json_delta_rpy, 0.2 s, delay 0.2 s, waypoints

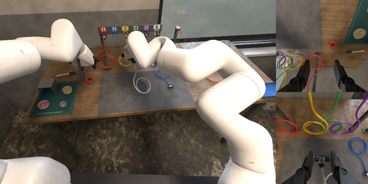R 711 49 214, 67 10 -74, 16 -99 1, 39. L 590 279 236, 41 0 -91, -9 99 -4, 54. Camera -23 2 704, 68 2 -73, 3 -100 0

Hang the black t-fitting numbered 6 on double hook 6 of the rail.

{"right": {"position": {"x": 32.0, "y": -79.1, "z": 60.0}, "rotation": {"roll": 3.5, "pitch": -19.3, "yaw": -1.6}, "grip": 0.33}, "left": {"position": {"x": 0.2, "y": 0.0, "z": 0.2}, "rotation": {"roll": 0.0, "pitch": -0.1, "yaw": 0.0}}}
